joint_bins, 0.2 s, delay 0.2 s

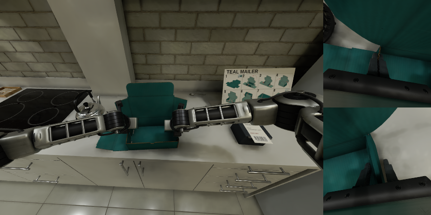R joints 79 26 -107 103 -133 69 91, 475 -67 857, 45 0 -89, 1 -100 0, 33. L joints 57 45 -81 112 -152 73 74, 496 163 876, 60 1 -80, 1 -100 0, 2. Torso joints 443. Base. Head 0 41. Camera 124 0 1324, 75 0 -66, 0 -100 0

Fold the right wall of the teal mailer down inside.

128 128 128 128 128 128 128 63 128 128 128 128 128 128 128 0 128 128 128 128 128 128
